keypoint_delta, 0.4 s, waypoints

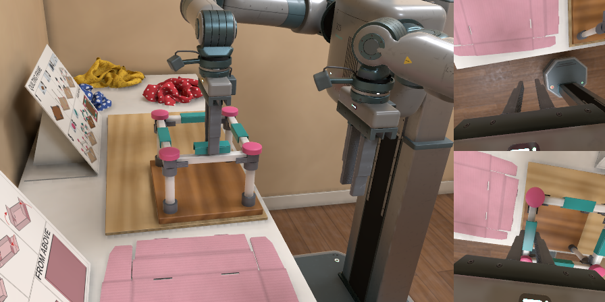R -15 449 922, 0 100 0, -22 0 98, 26. L 247 419 722, 0 100 0, -20 0 98, 31. Base. Camera 640, 2 45 89, 100 -4 0

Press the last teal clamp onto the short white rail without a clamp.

R500512501494499525505499474 L500500500 B500500500
